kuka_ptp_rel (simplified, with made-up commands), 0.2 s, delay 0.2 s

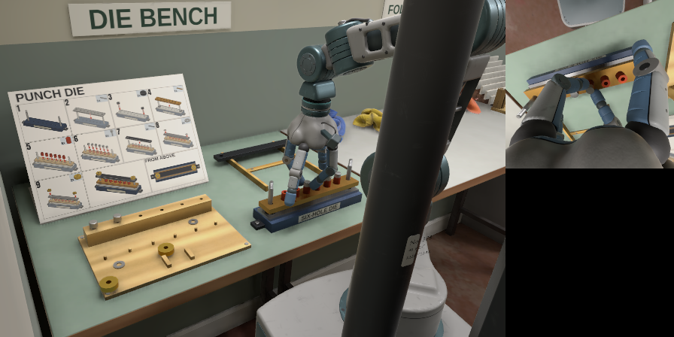R joints 38 -52 -17 137 0 61 -23, 407 -46 79, 0 0 -100, 79 61 0, 11, tips 0 -14 157, 98 0 156, 0 15 158, -98 0 156. Torso joints 497. Base. Camera -296 411 514, 81 -37 -44, -40 -92 4

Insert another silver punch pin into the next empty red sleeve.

PTP_REL {A1 -0.13, A2 0.06, A3 -0.79, A4 -0.91, A5 -0.01, A6 1.67, A7 0.72}
GRIP(21.4)
SET_thumb({thumb_x 0.0, thumb_y -2.9, thumb_z -0.3})
SET_index({index_x 1.2, index_y 0.0, index_z -0.6})
SET_middle({middle_x 0.0, middle_y 1.6, middle_z -0.3})
